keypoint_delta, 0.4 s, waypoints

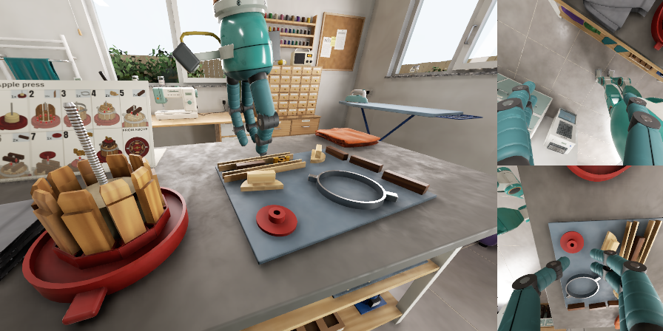R 9 77 254, 12 99 9, -37 -4 93, 30, tips 0 -24 146, 12 23 147, -12 23 147. L -402 -109 -232, 0 100 0, 74 0 67, 126, tips 0 75 145, 12 -74 147, -12 -74 147. Base. Head -42 26. Camera 1072, 0 44 90, 100 0 0

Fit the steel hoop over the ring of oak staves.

R634552560527495503520497510t500500500i500500500m500500500 L500499500500501500500501500 B500500500 E500500
